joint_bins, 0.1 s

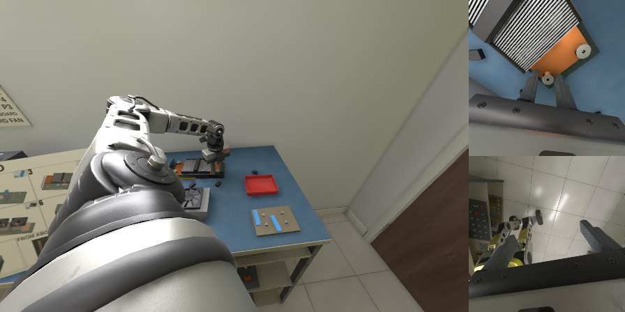R joints 51 87 -21 127 -72 115 -137, 280 -356 1143, 0 0 -100, 0 -100 0, 110. L joints 45 90 -71 82 -86 64 83, 321 582 883, 0 0 -100, 100 4 0, 28. Torso joints 470. Base. Head 57 36. Camera 87 74 1359, 44 68 -58, 84 -54 0

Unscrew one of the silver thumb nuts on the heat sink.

128 128 128 128 128 128 128 255 127 128 129 128 128 128 82 65 128 128 128 128 128 128
